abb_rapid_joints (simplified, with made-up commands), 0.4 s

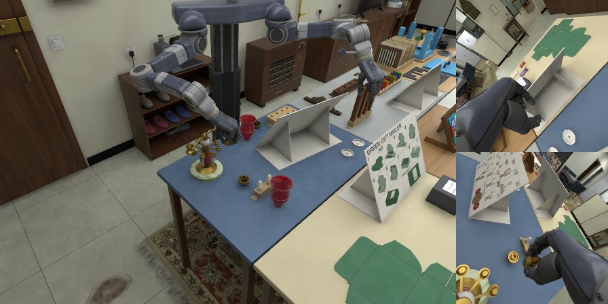R joints 54 77 -83 82 101 -67 -46, 522 -203 225, 1 0 -100, 38 93 1, 17, tips 13 30 125, 23 61 125, 8 63 126, -10 43 56, -22 42 51. L joints 62 95 -78 83 72 -71 31, 580 358 352, 0 5 -100, -99 -15 -1, 12, tips 15 -28 124, 15 -66 125, 6 -43 74, -10 -40 66, -21 -39 60. Torso joints 646. Base. Camera 1410 -500 917, -74 25 -63, 32 95 0
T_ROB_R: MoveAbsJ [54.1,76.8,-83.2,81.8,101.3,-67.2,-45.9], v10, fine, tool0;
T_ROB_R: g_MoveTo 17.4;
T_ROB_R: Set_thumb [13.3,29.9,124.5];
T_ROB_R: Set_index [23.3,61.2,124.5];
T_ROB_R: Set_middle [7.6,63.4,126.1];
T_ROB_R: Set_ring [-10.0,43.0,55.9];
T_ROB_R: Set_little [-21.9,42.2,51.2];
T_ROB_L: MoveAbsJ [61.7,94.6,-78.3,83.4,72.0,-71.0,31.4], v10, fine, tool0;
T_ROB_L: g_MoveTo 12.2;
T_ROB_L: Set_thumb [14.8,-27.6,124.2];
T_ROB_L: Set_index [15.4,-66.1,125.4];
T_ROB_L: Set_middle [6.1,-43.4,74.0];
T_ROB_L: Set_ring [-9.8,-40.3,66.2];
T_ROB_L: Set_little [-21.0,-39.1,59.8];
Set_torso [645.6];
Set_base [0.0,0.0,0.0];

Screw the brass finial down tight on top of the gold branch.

T_ROB_R: MoveAbsJ [58.3,77.8,-81.1,81.8,109.2,-80.1,-63.6], v150, fine, tool0;
T_ROB_R: g_MoveTo 2.6;
T_ROB_R: Set_thumb [17.3,56.9,114.5];
T_ROB_R: Set_index [21.9,51.4,121.4];
T_ROB_R: Set_middle [5.6,48.4,119.1];
T_ROB_R: Set_ring [-10.1,43.3,55.7];
T_ROB_R: Set_little [-21.3,41.3,51.8];
T_ROB_L: MoveAbsJ [61.7,94.6,-78.3,83.3,72.0,-71.0,31.4], v10, fine, tool0;
T_ROB_L: g_MoveTo 12.5;
T_ROB_L: Set_thumb [15.5,-26.9,124.2];
T_ROB_L: Set_index [15.9,-66.0,125.4];
T_ROB_L: Set_middle [5.7,-43.7,73.6];
T_ROB_L: Set_ring [-9.9,-40.2,65.7];
T_ROB_L: Set_little [-21.6,-39.2,59.4];
Set_base [0.1,0.0,0.0];
